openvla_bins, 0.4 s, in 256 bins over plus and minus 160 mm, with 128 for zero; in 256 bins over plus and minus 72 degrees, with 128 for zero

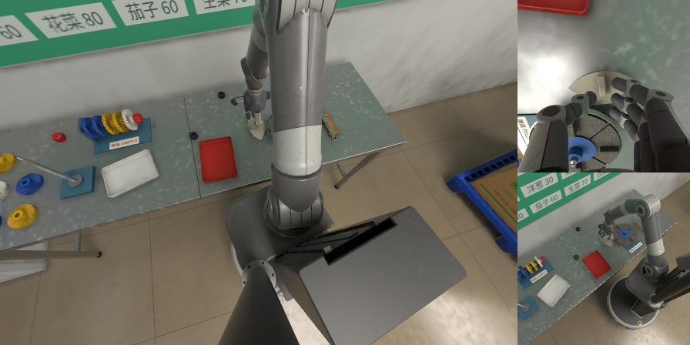R -16 -263 909, -1 37 93, -23 -91 35, 24, tips 0 -25 176, 30 22 178, 0 23 178, -30 22 178. Base. Camera 807, 0 -40 -92

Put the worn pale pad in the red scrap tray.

124 124 129 128 127 125 60 128 128 128 128 129 128 128 128 128 128 128 128 128 128 128
